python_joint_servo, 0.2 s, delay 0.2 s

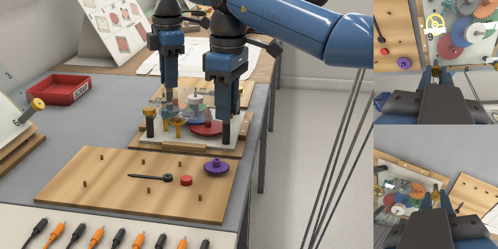R joints -18 11 89 0 -101 -14, 486 -81 85, 0 0 -100, 53 -85 0, 24. L joints -29 -12 115 0 -103 14, 327 79 85, 0 0 -100, -26 -96 0, 23. Torso joints 831. Base. Camera 205 939 440, 21 -89 -40, -97 -22 -1
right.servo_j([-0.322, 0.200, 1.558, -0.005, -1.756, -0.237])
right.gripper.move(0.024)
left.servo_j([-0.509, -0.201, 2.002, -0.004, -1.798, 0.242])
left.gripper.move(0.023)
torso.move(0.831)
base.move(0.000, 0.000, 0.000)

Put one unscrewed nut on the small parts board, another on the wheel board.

right.servo_j([-0.320, 0.199, 1.558, -0.001, -1.752, -1.130])
right.gripper.move(0.000)
left.servo_j([-0.509, -0.197, 2.000, -0.004, -1.806, 1.136])
left.gripper.move(0.000)
